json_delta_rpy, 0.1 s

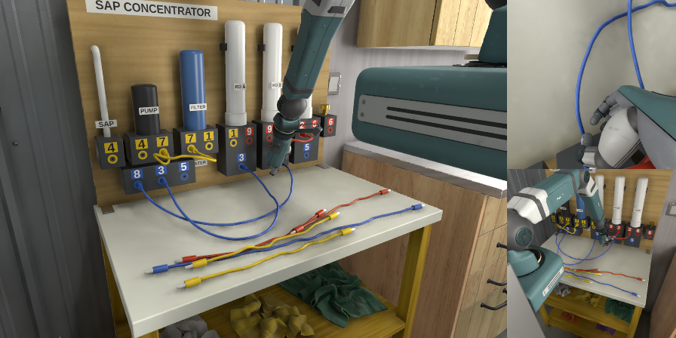R 705 -121 79, 61 -58 -54, -3 66 -75, 9, tips 18 30 107, 18 63 108, 6 44 70. Camera -136 478 404, 82 -48 -32, -51 -86 1

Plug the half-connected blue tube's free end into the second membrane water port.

{"arm": {"position": {"x": -21.1, "y": 1.6, "z": 1.8}, "rotation": {"roll": 0.2, "pitch": 0.1, "yaw": -0.3}, "thumb": {"thumb_x": 0.2, "thumb_y": 0.9, "thumb_z": -0.1}}}
